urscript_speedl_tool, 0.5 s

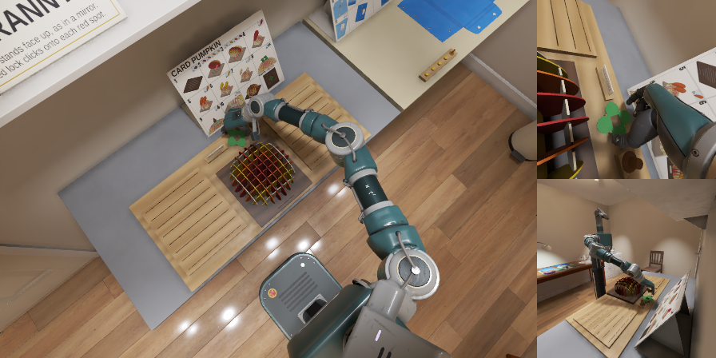R -114 1016 480, 0 100 0, -100 0 6, 46, tips 15 5 124, 15 88 126, 6 44 74, -9 40 66, -21 39 59. Base. Camera 1082, 1 96 28, 100 -1 0

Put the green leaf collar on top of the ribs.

speedl(in_tool([0.002, 0.000, 0.041, 0.01, -0.01, 0.02]), a=5)
rq_move(134)
set_thumb([0.000, 0.000, 0.000])
set_index([0.000, 0.000, 0.000])
set_middle([0.000, 0.000, 0.000])
set_ring([0.000, 0.000, 0.000])
set_little([0.000, 0.000, 0.000])
set_base([0.000, 0.000, 0.000])
